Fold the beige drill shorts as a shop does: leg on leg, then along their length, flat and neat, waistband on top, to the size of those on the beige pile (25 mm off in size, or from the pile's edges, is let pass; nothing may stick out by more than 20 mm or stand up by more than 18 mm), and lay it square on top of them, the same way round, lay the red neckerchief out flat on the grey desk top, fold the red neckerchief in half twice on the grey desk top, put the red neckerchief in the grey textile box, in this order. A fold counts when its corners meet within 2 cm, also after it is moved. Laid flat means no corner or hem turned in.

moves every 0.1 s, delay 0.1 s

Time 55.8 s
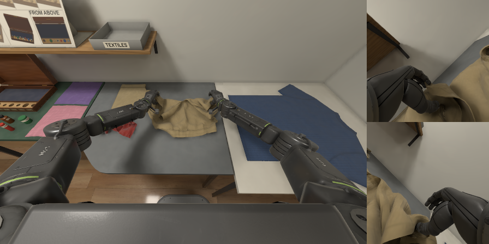C554 R548642394489583555484444581040t513513604i518566605m504566606r490566602l477568592e590595288 L460642395512583555483556419040t513487604i518435605m504434605r489434602l477432592e415586295 E500554

R500469485497500499500 L500469484497500501500
R501459477495500499500 L499459476494500502500
R503462471493500499500e533463497 L500461471492500502500
R505473466491500499500e530467494 L502472466491500502500
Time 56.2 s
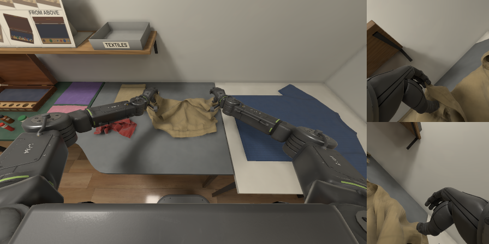C555 R548632389490585552484447583040t513513604i518566605m504566606r490566602l477568592e597589288 L460632390511585552482553417040t513487604i518435605m504434605r489434602l477432592e408578295 E500554

R507485462490500498500e526474491 L504485462490501502500i500499500m500499501
R509494458488499497500e525478487 L506495457488501503500
R510498455487498497500e524479485 L508498454487502503500e488478495
R511499452486498497500e524478483 L509499450486502504500e489478495
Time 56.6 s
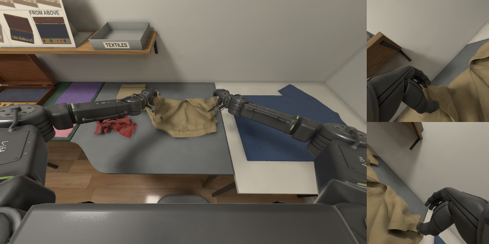C554 R551627374493591540482460590040t513513604i518566605m504566606r490566602l477568592e610577283 L462627374508592539480540411041t513487604i518434605m503433606r489434602l477432592e400566292 E500554

R512500449486497497500e523478481 L509499447485503504500m500501499e490480495
R513500447485497497500 L510500444485503504500e492483495
R515500446484496496500 L511501443484504504500e492483495
R515501446483496496500 L512502443484504504500
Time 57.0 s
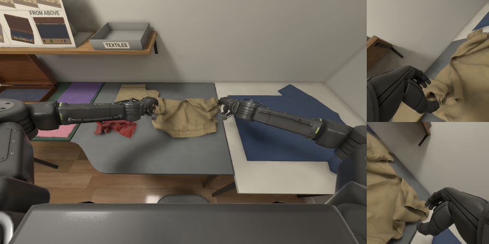C554 R555627356495597524478476594040t513513604i518566605m504566606r490566602l477568592e618570275 L465627355505597523476523406040t513487604i518434605m504434605r489434602l477432592e396560290 E500554

R515501447483496496500 L512502444484504504500
R515502450484496496500 L511502446484504504500
R514502454486496497500 L510502451485504504500e501490502
R509501469490497498500 L507501467
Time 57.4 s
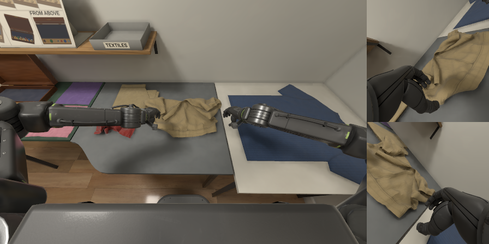C554 R561628338499600505472495596040t513513604i518566605m504566606r490566602l477568592e624565267 L469628336501600505470505405040t513487604i518434605m504434605r489434602l477432592e394557289 E500554

R505500484
L501500495498500500500
hold
hold
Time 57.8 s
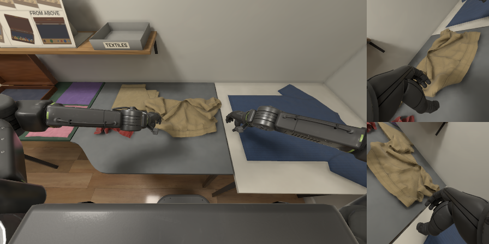C554 R562628334500600501471499596040t513513604i518566605m504566606r490566602l477568592e625564265 L470628332500600500470500405040t513487604i518434605m504434605r489434602l477432592e395556290 E500554

L517508502500497500500
L534518506500494500500
L545527510500492500500
L544531511500491500500e549527531
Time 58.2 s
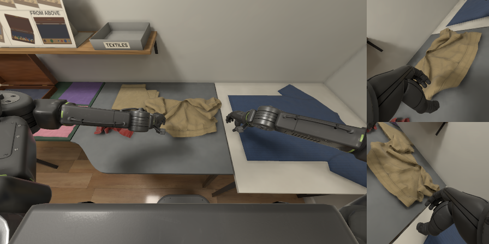C554 R562628334500600500471500596040t513513604i518566605m504566606r490566602l477568592e625564265 L477632334500600500474500404040t513487604i518434605m504434605r489434602l477432592e400558294 E500554

L540534510500491500500e546528524
L534536508501492499500e544529518
L529541508501493499500
L524542509501493500500
